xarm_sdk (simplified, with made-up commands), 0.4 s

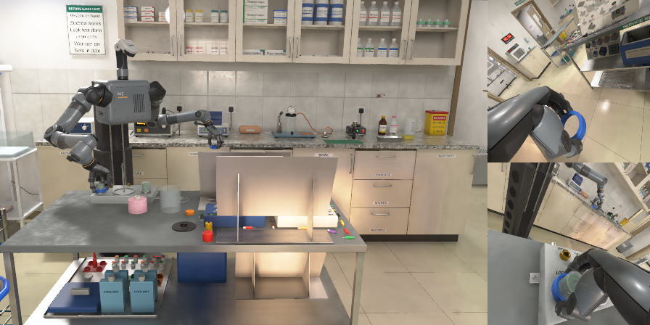R 436 -382 65, -1 0 -100, -18 98 0, 50, tips 17 14 123, 27 80 124, 6 80 125, -13 40 64. L 241 545 113, -1 0 -100, -99 -16 1, 50, tips 16 -13 123, 27 -80 125, 6 -79 124, -14 -43 56. Base. Camera 2199 -1277 656, -66 71 -24, 73 68 2
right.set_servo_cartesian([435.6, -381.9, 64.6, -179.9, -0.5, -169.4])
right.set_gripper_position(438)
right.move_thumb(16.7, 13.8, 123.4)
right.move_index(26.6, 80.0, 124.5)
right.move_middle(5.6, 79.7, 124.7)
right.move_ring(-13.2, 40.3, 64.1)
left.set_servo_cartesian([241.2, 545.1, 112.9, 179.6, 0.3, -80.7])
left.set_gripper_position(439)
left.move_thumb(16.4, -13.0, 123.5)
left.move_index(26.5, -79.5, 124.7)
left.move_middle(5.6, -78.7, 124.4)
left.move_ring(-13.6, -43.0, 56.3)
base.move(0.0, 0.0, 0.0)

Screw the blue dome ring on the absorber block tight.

right.set_servo_cartesian([434.2, -382.3, 64.4, -179.8, -0.3, -212.3])
right.set_gripper_position(304)
right.move_thumb(17.6, 29.3, 121.4)
right.move_index(25.6, 70.0, 123.5)
right.move_middle(5.6, 69.6, 122.7)
right.move_ring(-13.2, 40.3, 59.3)
left.set_servo_cartesian([240.7, 545.1, 113.0, 179.6, 0.3, -80.7])
left.set_gripper_position(307)
left.move_thumb(18.0, -30.1, 121.4)
left.move_index(27.5, -71.6, 124.5)
left.move_middle(4.6, -69.9, 122.4)
left.move_ring(-13.5, -43.0, 56.2)
base.move(0.1, -0.1, 0.0)
